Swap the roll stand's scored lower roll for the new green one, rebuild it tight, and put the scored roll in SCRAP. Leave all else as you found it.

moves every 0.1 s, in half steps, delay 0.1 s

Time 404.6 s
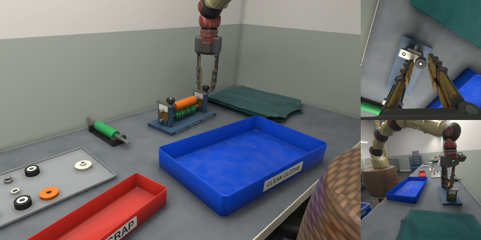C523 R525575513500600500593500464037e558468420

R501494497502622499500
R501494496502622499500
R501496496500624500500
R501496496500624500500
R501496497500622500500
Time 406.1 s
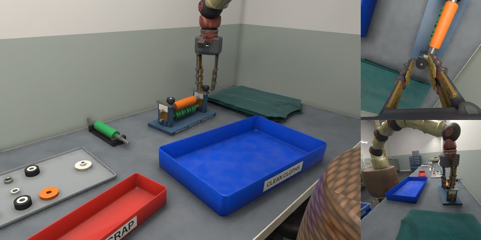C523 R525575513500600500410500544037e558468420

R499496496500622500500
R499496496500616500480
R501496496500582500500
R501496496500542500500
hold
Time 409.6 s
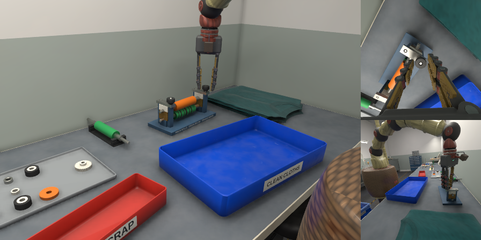C523 R525575513500600500599500489037e559468420

R499498498500556500500
R501496497500596500500
R501496496500618500500
R501496496500622500500
R501496496500624500500
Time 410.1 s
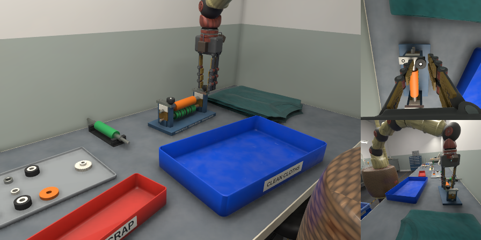C523 R525575513500600500571500429036e559468420

R501496497500624500500
R501496497500622500500
R501496496500622500500
R501496496500624500500
R501496496500624500500
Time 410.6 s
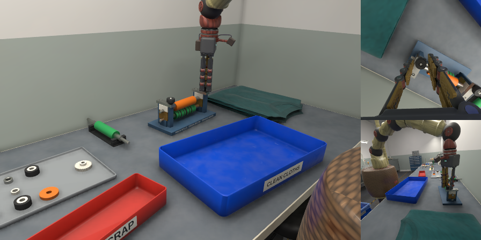C523 R525575513500600500471500404036e559468420

R501496496500622500500
R501494496500622500500
R501494496500624500500
R501496496500624500500
R499496496500622500500
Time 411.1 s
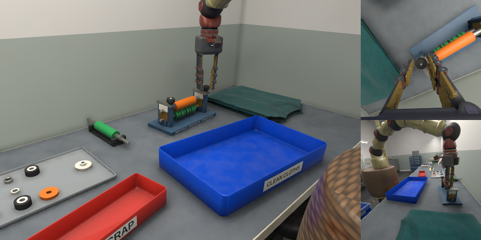C523 R525575513500600500402500481036e559468420

R499496496500622500500
R499496496500622500500
R501496496500624500500
R501496496500624500500
R501496497502616499480
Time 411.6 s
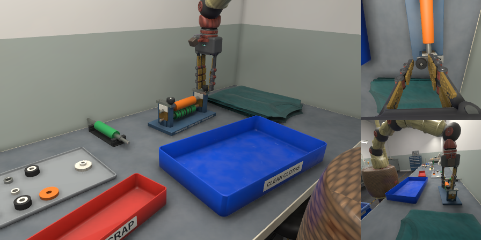C523 R525575513500600499437501577036e558468420

R501496497502580499500
R499496496501542502500
R499496496501514502500
R501496496
hold
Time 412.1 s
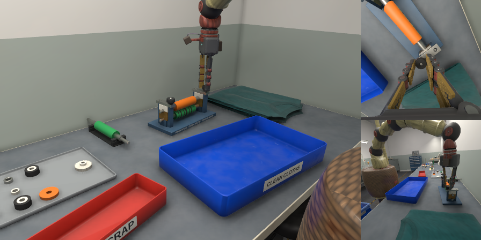C523 R525575513500600500481500598026e559468420

hold
hold
hold
R501496496500450500500
R502494495499402498500
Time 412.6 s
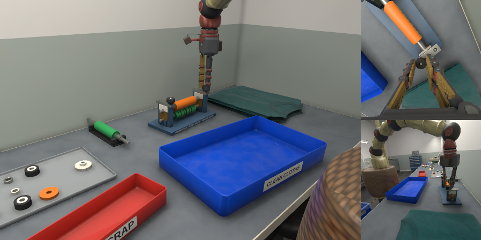C523 R525575513500600500479500598025e559468420

R502494495500374500500
R502494495500374500500
R502494495500372500500
R501494496502372499500
R501494496502372499500
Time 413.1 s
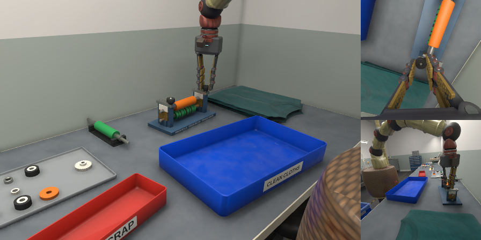C523 R525575513500600500404500528025e559468420

R501494496500374500500
R501494496499374498500
R501494496500372500500
R501494496500372500500
R501494496499372498500
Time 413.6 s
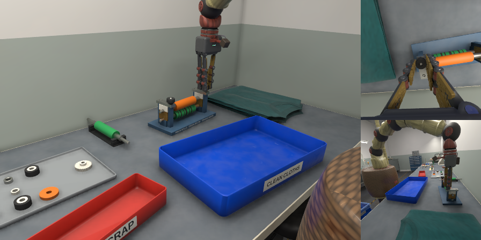C523 R525575513500600500432500427025e559468420

R501494496499374498500
R501494496500374500500
R501494496500374500500
R501494496500372500500
R501494496500372500500
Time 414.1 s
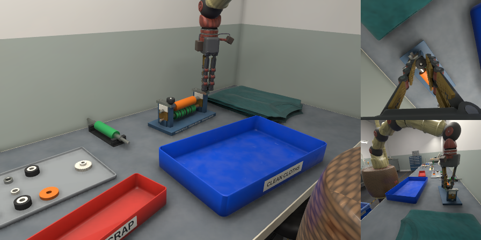C523 R525575513500600500535500406025e559468420

R501494496502374499500
R501494496502374499500
R501494496500380500511
R501494496500420500500
R501496496500466500500
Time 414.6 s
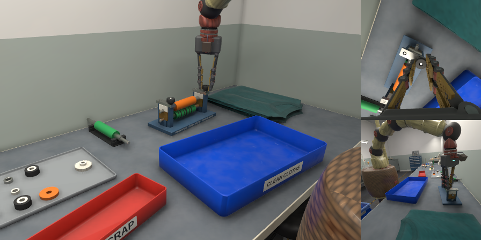C523 R524575513500600500599500486025e558468420

R501496496500496500500
R501496496500508500500
R501496497502512499500
R499496498502520499500
R499496496500556500500
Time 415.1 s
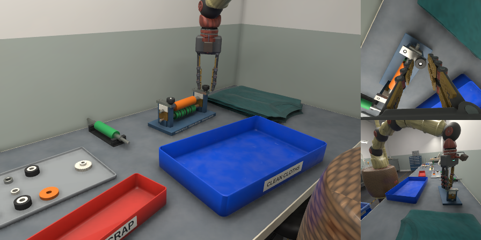C523 R525575513500600500599500487036e558468420

R501496496500596500500
R501496497500618500500
R501496497500622500500
R501496497500624500500
R501496496500624500500
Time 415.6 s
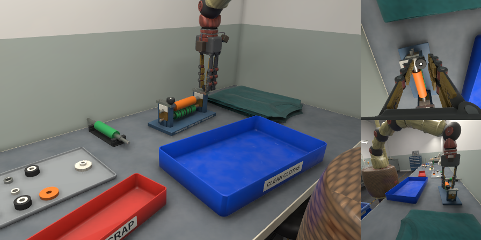C523 R525575513500600500554500416036e558468420

R501494496502624499500
R501496496502622499500
R501496496500622500500
R501496496500622500500
R501496497500624500500
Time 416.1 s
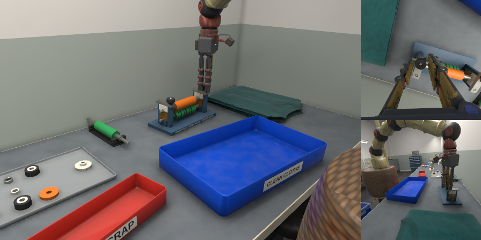C523 R525575513500600500451500413036e558468420

R501496496500624500500
R501496496501624502500
R501494496502622499500
R501496496500622500500
R499496496500622500500
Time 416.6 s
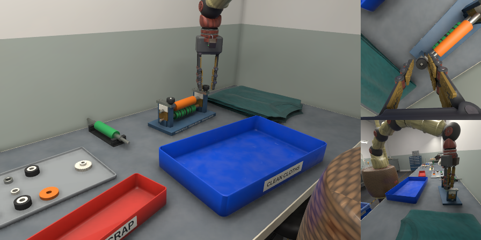C523 R525575513501600500400501502036e559468420

R499496496500624500500
R499494496500624500500
R499496496502622499500
R501496496502616499480
R501496496500580500500
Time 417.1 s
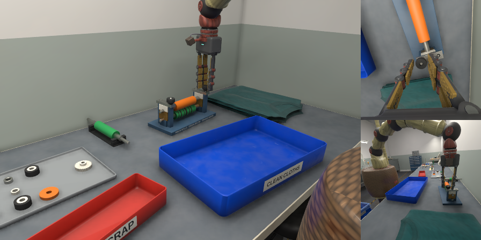C523 R525575513501600500454500589036e558468420

R501494497501542502500
hold
hold
hold
hold
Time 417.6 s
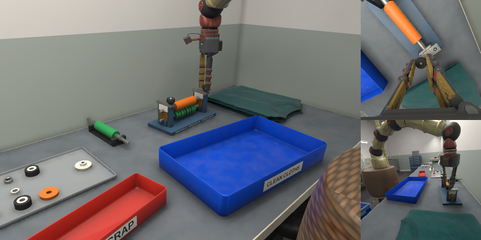C523 R525575513500600500481500598026e559468420

hold
hold
R500496494500452500500
R500496494500402500500
R500494494500374500500
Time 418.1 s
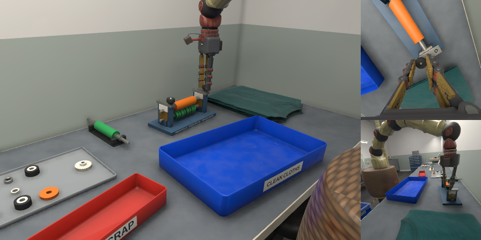C523 R525575513500600500461500592025e559467420

R500494494500372500500
R500494494500372500500
R500494494500372500500
R502494493500372500500
R502494493500372500500
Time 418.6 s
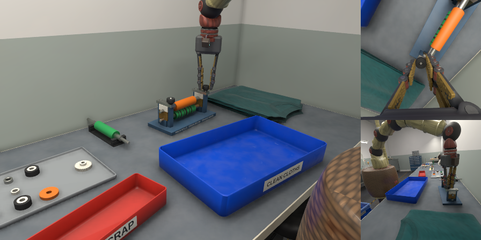C523 R525575513500600500400500507025e559467420

R502494493500372500500
R502492493499372498500
R502492495499372498500
R502492495499372498500
R502492495499372498500
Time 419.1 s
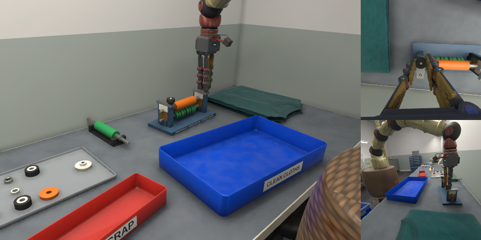C523 R524575513500600500449500414025e559467420

R502492495500370500500
R502492495500370500500
R502490495501372497500
R501494496501372497500
R501496496500372500500
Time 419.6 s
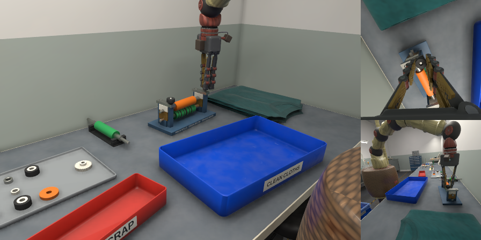C523 R524574513500600500555500416025e559467420

R501496497500372500500
R501494497500382500500
R501494496500424500500
R501494496500468500500
hold
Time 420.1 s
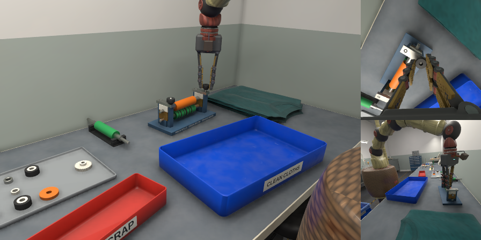C523 R525574513500600500600500491025e559467420

hold
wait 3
R501494496
hold
hold
hold
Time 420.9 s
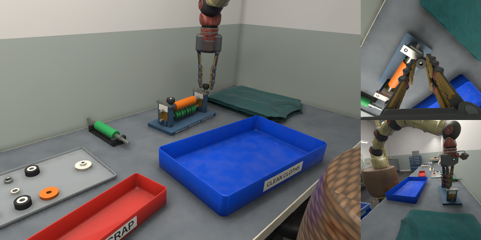C523 R525573513500600500600500492025e559467420

R501472496
R502448493500504500500
R507440483502524499500
R513456470500546500500
R516476462500572500500
R519486457500588500500
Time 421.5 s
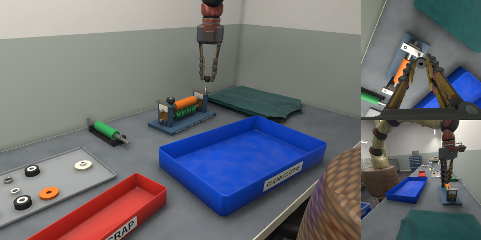C523 R526564509500600500596500470025e561457415

R521496452499596498500
R522496449498598501500
R524496449498598501500
R524494449500598500500
R522494449499600498500
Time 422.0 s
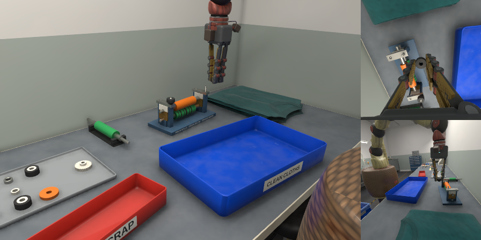C523 R531564499500600500549500413025e563448409

R522496449500600500500
R521500452498598501500
R522502454498598501500
R517508460498592501500
R516520467500578500500
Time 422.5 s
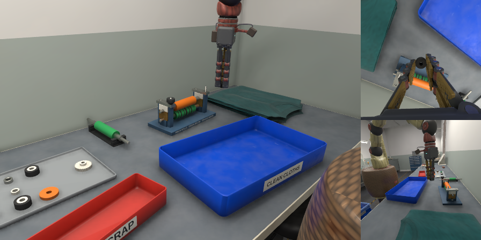C523 R537564487500600500465500406025e566440402

R512550474499548498500
R508580480
R504608488
R501616496
R501608497
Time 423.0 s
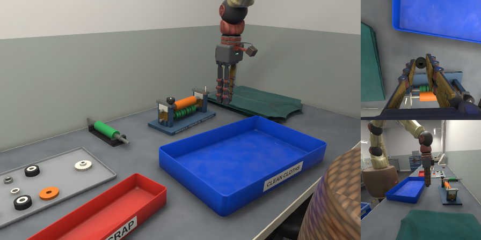C523 R540580482501600499433500426025e566445404

R501590496503500501500
R501558496
R501534496
Re492514520
R501502497
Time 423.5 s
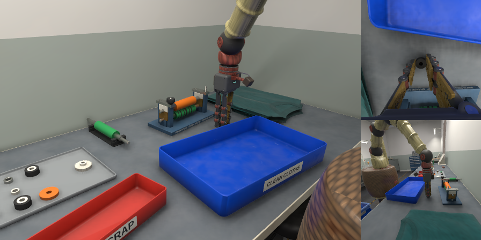C523 R540601482500600500433500426025e564457411

hold
hold
hold
R499494498500500500517
hold
R499494498
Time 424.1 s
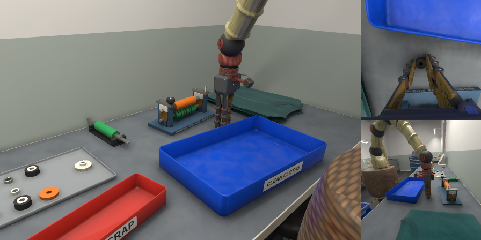C523 R540601482500600500433500426025e564457412

hold
hold
hold
hold
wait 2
R499472498
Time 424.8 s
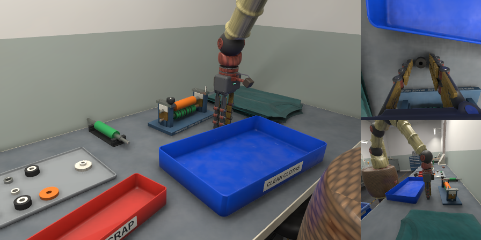C523 R540601482500600500433500426043e564457412

R499442498
R499406498
R502388493
R499376498
R498380501500500500494
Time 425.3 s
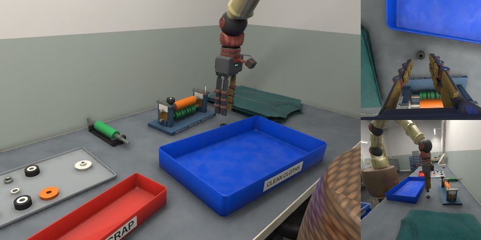C523 R540582481500600501433500426042e565447406

R490404514
R481432530
R464464560
R450486586
R443498601
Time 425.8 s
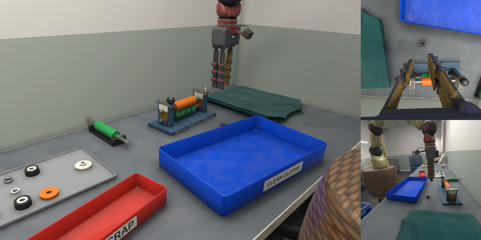C523 R535564490500600500433500426037e566440403

R442500604
R447500594
R456506580
R470520551
R484530525
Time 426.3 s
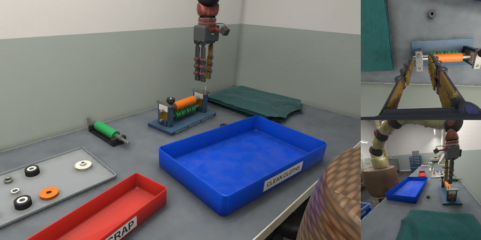C523 R522566515500600499433500426036e558464419

R494522506
hold
hold
R501498496500500500500
hold
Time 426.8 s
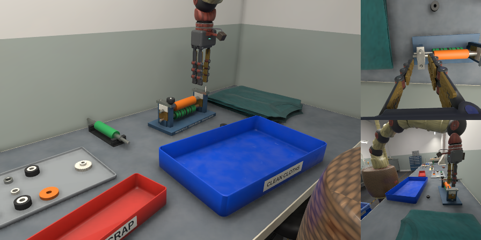C523 R520570517500600500433500426036e556471421

hold
R499512498
R499526498
R499538496
R499534498500500500476
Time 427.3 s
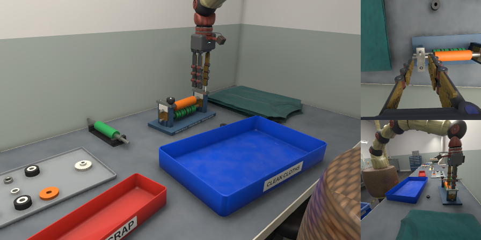C523 R520574517500600500433500426036e556474422

R501522496
R501506496
hold
hold
hold
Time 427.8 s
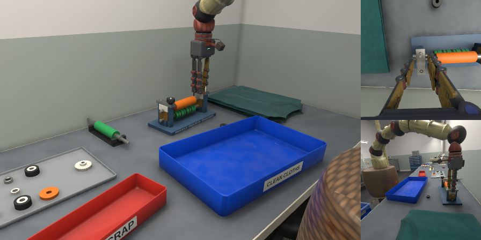C523 R520579517500600500433500426031e556477423

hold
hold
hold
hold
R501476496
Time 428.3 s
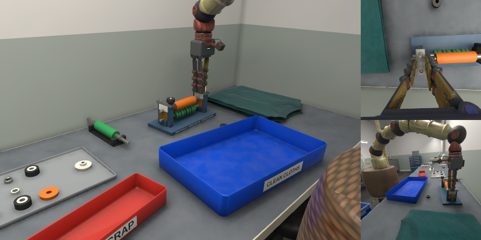C523 R520579517500600499433500426022e556477423

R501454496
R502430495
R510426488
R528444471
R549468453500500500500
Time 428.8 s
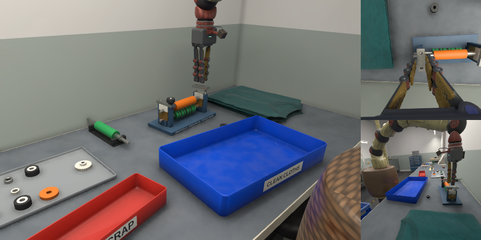C523 R521566516500600500433500426022e557470421

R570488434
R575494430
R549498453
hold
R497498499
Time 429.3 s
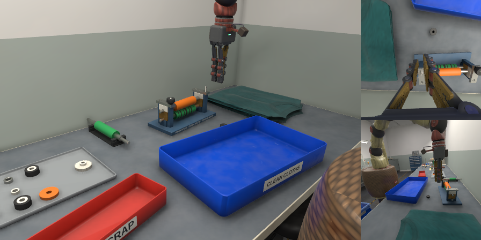C523 R536564503499600501433500426012e565451412

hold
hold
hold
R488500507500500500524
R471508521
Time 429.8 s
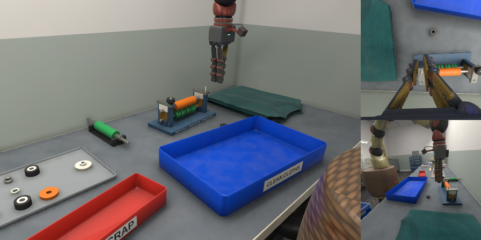C523 R535565504500600500433500426013e565451412

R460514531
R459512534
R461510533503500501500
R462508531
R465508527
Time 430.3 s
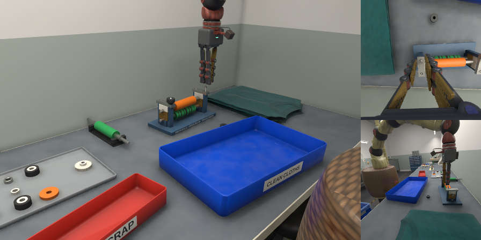C523 R525568512500600500433500426025e560462418

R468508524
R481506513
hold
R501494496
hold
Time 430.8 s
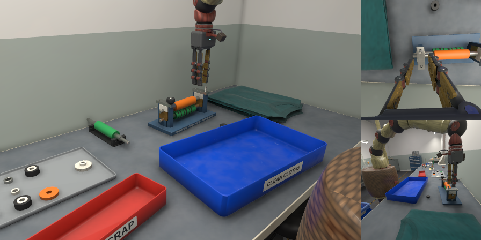C523 R520571517500600500433500426037e556472422

hold
R499516496
R497530499
R499538498
R499530498500500500476
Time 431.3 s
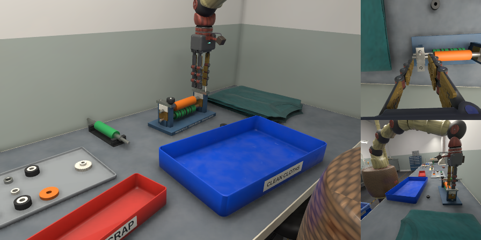C523 R520576517500600500433500426037e556475422

R501518496
R501506496
R501496496
hold
hold
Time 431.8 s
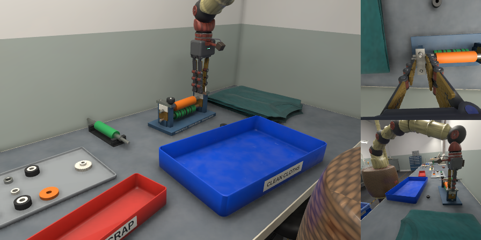C523 R520579517500600500433500426022e556476423

hold
hold
hold
R501474496
R501452496
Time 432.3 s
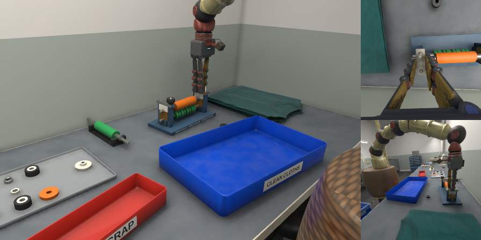C523 R520579517500600500433500426021e556476423

R502430495
R510430486
R530444470
R551466452
R571486436
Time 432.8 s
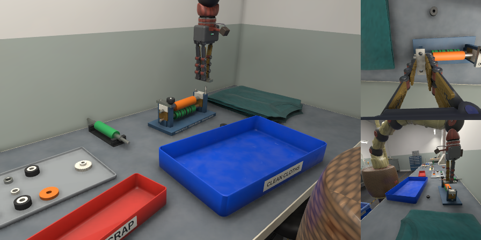C523 R524565514500600500433500426021e558466419

R579496429
R570516434499498498500
R554536449
R529570468
R512596485
